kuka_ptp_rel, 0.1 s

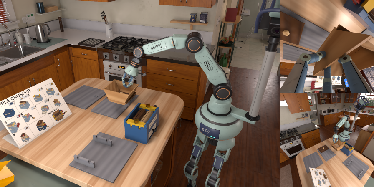R joints 62 26 82 20 50 -88, 346 -532 1147, 33 -22 -92, 91 31 25, 1, tips 0 -13 146, 6 4 146, -4 4 147. Torso joints 307. Base. Camera 1284 409 1845, -65 -57 -50, -65 76 -1

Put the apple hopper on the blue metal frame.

PTP_REL {A1 -1.92, A2 -3.63, A3 3.92, A4 -0.76, A5 -0.84, A6 1.95}
GRIP(20.1)
